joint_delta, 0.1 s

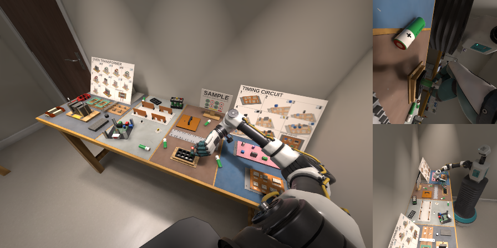R joints 7 63 102 131 -88 -153, 394 -277 64, 51 72 -47, -81 58 0, 5, tips 15 33 124, 16 61 125, 7 45 62, -10 43 56, -22 42 51. Torso joints 286. Base. Head -30 38. Camera 106 -48 566, 63 -39 -67, -50 -87 4

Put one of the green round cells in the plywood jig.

R500500500500500500495t502516495i503483494m500500500r500499500l500500500 B500500500 E500500
